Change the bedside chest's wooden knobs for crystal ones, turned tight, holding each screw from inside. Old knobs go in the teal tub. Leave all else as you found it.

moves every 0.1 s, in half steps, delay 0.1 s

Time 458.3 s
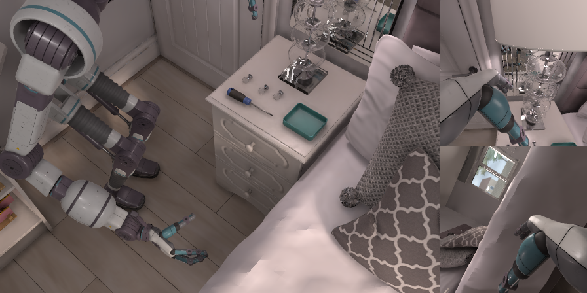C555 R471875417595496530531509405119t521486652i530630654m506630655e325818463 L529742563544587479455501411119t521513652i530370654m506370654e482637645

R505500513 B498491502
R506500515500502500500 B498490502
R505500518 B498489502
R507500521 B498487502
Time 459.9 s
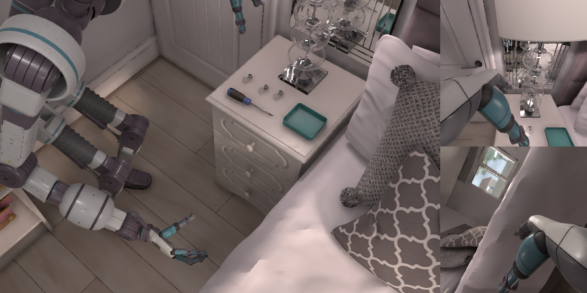C555 R471875417595496531531509405119t521486652i530630654m506630655e320822457 L518742546545587480458501409119t521513652i530370654m506370654e468637626

R506500519 B498488502
R505500518 B498489502
R506500515 B498491502
R504500511 B499492501
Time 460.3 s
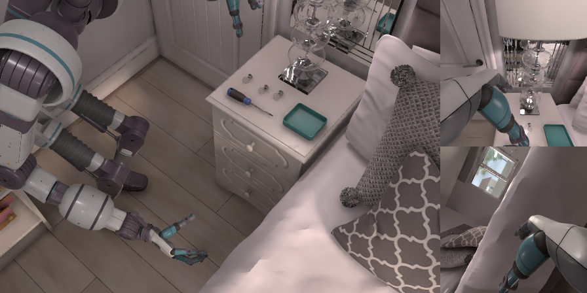C555 R471875417595496530531509405119t521486652i530630654m506630655e319823456 L515742543545587481459501409119t521513652i530370654m506370654e465637622

R503500510 B499494501
R504500507 B499496501
R502500503 B499497501
hold
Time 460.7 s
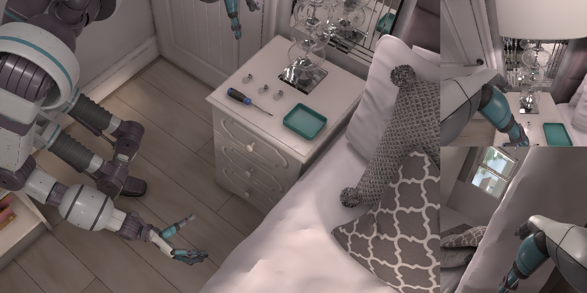C555 R471875417595496531531508405119t521486652i530630654m506630655e319823455 L515742542545587481459501409119t521513652i530370654m506370654e464637621

hold
R500500500
hold
hold
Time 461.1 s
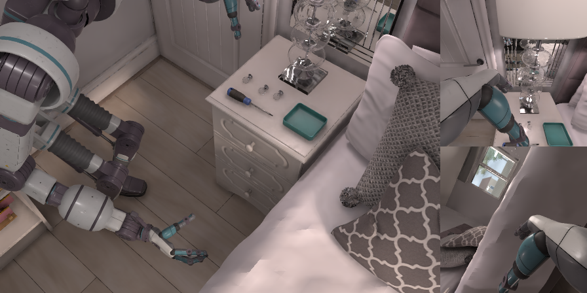C555 R471875417595496531531508405119t521486652i530630654m506630655e318823455 L515742542545587481459501409119t521513652i530370654m506370654e464637621

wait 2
R500496500 L500502500
R502488499e498490488 Le506494494
R502480499e498480480 Le511486491
R502476499e499474482 L502502499e514482488
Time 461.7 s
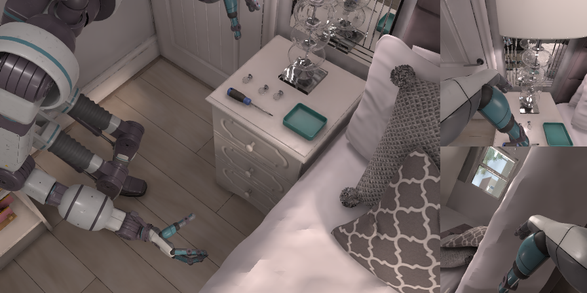C555 R471872417595496531531508405119t521486652i530630654m506630655e318821453 L515742542545587481459501409119t521513652i530370654m506370654e465636620

R501474502e498472488 Le517482486
R503466501e498468488 Le517480486
R502460499e498464488 L498502501e521476484
R502458499e499460487 Le522474481
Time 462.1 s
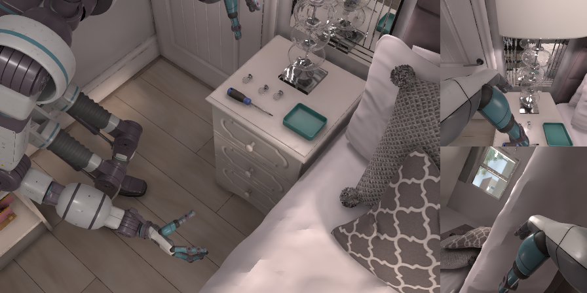C555 R471867417595496531531508405119t521486652i530630654m506630655e317814450 L515742542545587481459501409119t521513652i530370654m506370654e469631617

R500458500e498460488 Le523474480
R500458500e498460488 Le522474481
R500460500e499460489 Le521476479
R500460500499500498500e500460488 Le519476480
